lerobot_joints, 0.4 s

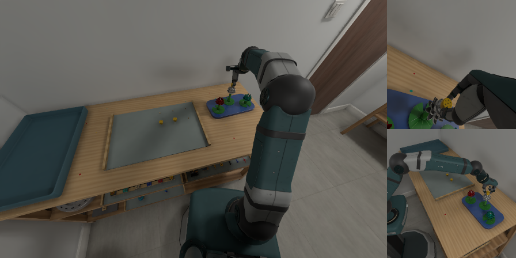R joints 0 31 75 37 0, 731 11 157, 0 0 -100, 100 -1 0, 10, tips 15 27 124, 15 61 126, 6 45 63. Torso joints 492. Camera 14 181 615, 60 6 -80, 10 -99 0
{"j1.pos": 0.4, "j2.pos": 30.8, "j3.pos": 75.3, "j4.pos": 36.9, "j5.pos": 0.1, "grip.pos": 11, "thumb_x.pos": 15.4, "thumb_y.pos": 27.4, "thumb_z.pos": 124.3, "index_x.pos": 15.4, "index_y.pos": 60.5, "index_z.pos": 125.7, "middle_x.pos": 6.5, "middle_y.pos": 44.8, "middle_z.pos": 62.8, "t1.pos": 491.6}

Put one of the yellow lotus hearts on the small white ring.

{"j1.pos": 0.4, "j2.pos": 31.0, "j3.pos": 76.0, "j4.pos": 35.9, "j5.pos": 0.1, "grip.pos": 0, "thumb_x.pos": 16.4, "thumb_y.pos": 40.4, "thumb_z.pos": 121.1, "index_x.pos": 17.4, "index_y.pos": 47.5, "index_z.pos": 121.6, "middle_x.pos": 6.5, "middle_y.pos": 44.9, "middle_z.pos": 62.8, "t1.pos": 491.6}
